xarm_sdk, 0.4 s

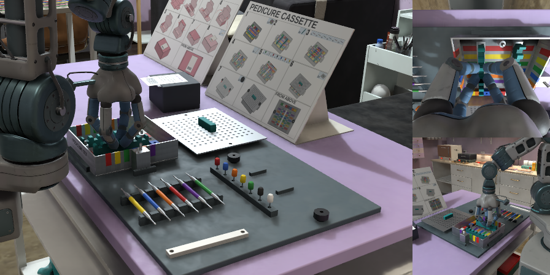R 396 43 63, 0 0 -100, 71 71 0, 14, tips 0 -16 155, 17 0 156, 0 17 156, -16 0 156. Base. Camera -19 -1006 544, 48 79 -39, 86 -51 2
arm.set_servo_cartesian([395.7, 43.5, 63.5, -180.0, 0.2, 135.0])
arm.set_gripper_position(74)
arm.move_thumb(0.0, -16.2, 155.2)
arm.move_index(16.8, 0.0, 155.9)
arm.move_middle(0.0, 16.8, 155.8)
arm.move_ring(-16.3, 0.0, 155.8)
base.move(0.0, 0.0, 0.0)

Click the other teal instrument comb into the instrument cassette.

arm.set_servo_cartesian([395.9, 42.4, 59.4, -180.7, 0.1, 135.4])
arm.set_gripper_position(0)
arm.move_thumb(0.0, 11.9, 136.2)
arm.move_index(-28.1, 0.0, 116.0)
arm.move_middle(1.0, -27.1, 116.0)
arm.move_ring(28.2, 0.0, 116.2)
base.move(0.1, 0.0, 0.0)
